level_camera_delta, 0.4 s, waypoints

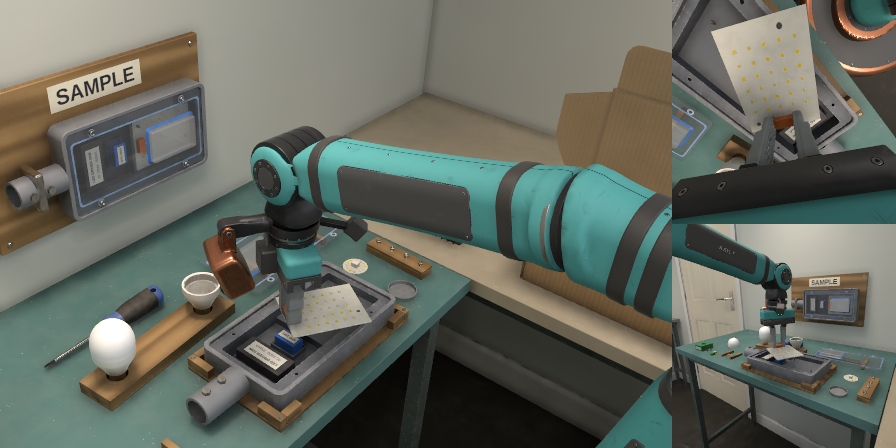R -30 658 780, 0 100 0, 34 0 -94, 23. Camera 751, 3 55 83, 100 -5 0

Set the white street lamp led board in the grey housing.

R523522535500438499477
